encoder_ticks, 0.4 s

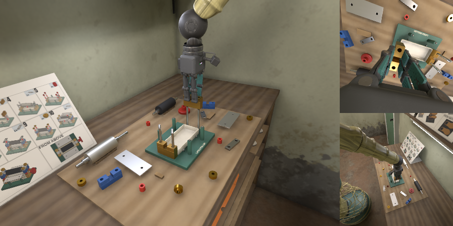R joints 145 17 3 106 -24 -41 21, 721 -320 170, 0 0 -100, 18 98 0, 20. Torso joints 609. Base. Camera 519 302 464, 38 -79 -48, -91 -40 -5
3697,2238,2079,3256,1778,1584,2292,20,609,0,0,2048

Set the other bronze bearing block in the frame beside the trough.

3683,2235,2077,3259,1777,1603,2294,10,609,0,0,2048
